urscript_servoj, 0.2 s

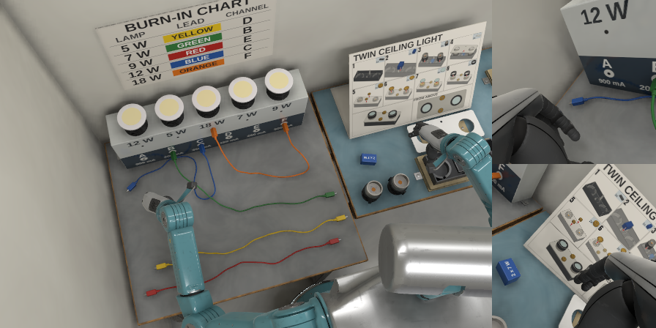R joints 24 33 -8 131 29 -105 27, 443 -271 154, -8 0 -100, 100 0 -8, 96, tips 15 -12 123, 21 106 124, 4 106 125. L joints 18 39 4 100 19 -81 65, 518 470 77, 20 -22 -96, -54 -84 8, 18, tips 15 -24 124, 15 -70 125, 7 -44 74. Torso joints 281. Base. Camera 63 342 1445, 35 -9 -93, -27 -96 -1
servoj([0.4174, 0.5693, -0.1348, 2.2949, 0.5115, -1.8344, 0.4783]) # right
rq_move(0) # right
set_thumb([0.015, -0.012, 0.123]) # right
set_index([0.021, 0.106, 0.124]) # right
set_middle([0.004, 0.106, 0.125]) # right
servoj([0.3172, 0.6855, 0.0614, 1.7462, 0.3338, -1.4088, 1.1372]) # left
rq_move(206) # left
set_thumb([0.015, -0.024, 0.124]) # left
set_index([0.015, -0.070, 0.125]) # left
set_middle([0.007, -0.044, 0.074]) # left
set_torso([0.281])
set_base([0.000, 0.000, 0.0000])

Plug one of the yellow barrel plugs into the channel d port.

servoj([0.2632, 0.7442, 0.0362, 1.7937, 0.3290, -1.3940, 1.0521]) # left
rq_move(205) # left
set_thumb([0.015, -0.023, 0.124]) # left
set_index([0.014, -0.070, 0.125]) # left
set_middle([0.006, -0.044, 0.073]) # left
set_base([0.000, 0.000, 0.0002])
